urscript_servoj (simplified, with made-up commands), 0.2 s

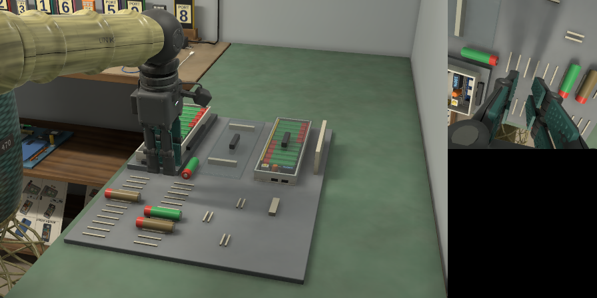R joints 123 39 72 123 -65 -76 -102, 564 -46 80, 0 7 -100, -1 -100 -7, 23. Torso joints 458. Camera 879 -876 541, -22 87 -44, 97 25 1
servoj([2.1552, 0.6760, 1.2518, 2.1488, -1.1373, -1.3183, -1.7766])
rq_move(203)
set_torso([0.458])

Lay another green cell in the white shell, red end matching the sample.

servoj([2.1707, 0.7352, 1.2147, 2.1406, -1.1635, -1.3870, -1.8440])
